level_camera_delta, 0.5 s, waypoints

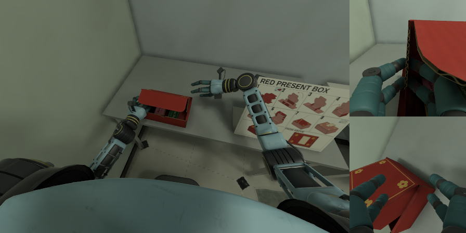R 123 445 442, -75 55 37, 66 67 34, 69, tips 19 -43 131, 19 42 131, -19 42 131, -19 -42 131. L -157 476 410, 25 9 97, 97 -2 -24, 0, tips 19 6 129, 19 -7 130, -19 -9 130, -19 4 130. Base. Head 8 58. Camera 1372, 0 85 53, 100 0 0

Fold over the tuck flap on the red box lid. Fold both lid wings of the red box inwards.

R444529530498493508501t500499500i500500500m500500500r500499500 L500500500500500500500t500479488i500533476m500536474r500468476
